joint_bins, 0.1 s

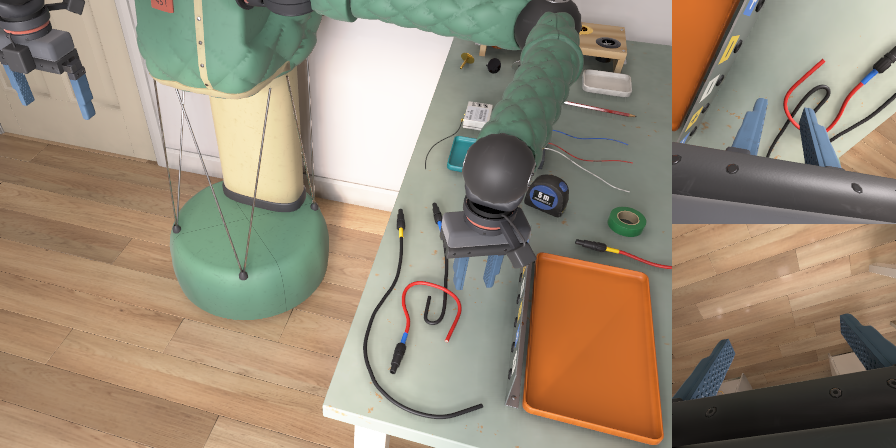R joints 104 23 -84 108 -75 96 -93, 637 79 247, 0 0 -100, 0 100 0, 110. L joints 84 88 -80 94 90 -94 32, 631 773 88, 0 0 -100, 44 -90 0, 35. Torso joints 518. Camera 1258 791 761, -68 -26 -69, -35 94 -1

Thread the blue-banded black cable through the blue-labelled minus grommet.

128 128 128 128 128 128 128 255 128 123 125 128 127 131 116 81 129
